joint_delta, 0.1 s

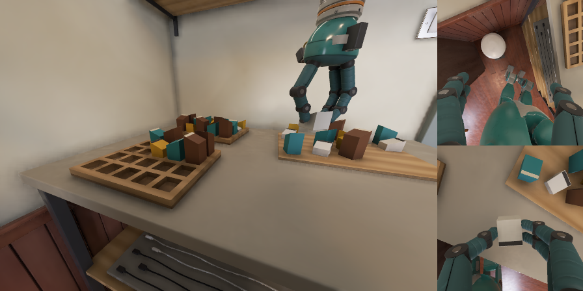R joints 112 108 -84 132 -76 83 -30, 362 -343 937, 0 -1 -100, -22 -97 1, 33, tips 0 -26 145, 12 24 146, -12 25 146. L joints 126 91 -59 135 -51 100 11, 300 220 1074, 1 0 -100, 38 -93 0, 126, tips 0 75 145, 12 -74 147, -12 -74 147. Torso joints 408. Base. Head -26 20. Camera 183 -41 977, 85 -41 -34, -44 -90 0

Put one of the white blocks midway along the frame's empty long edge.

R531382497484498497507485t500510497i500492498m500493498 L500501500500500500499500 B500500500
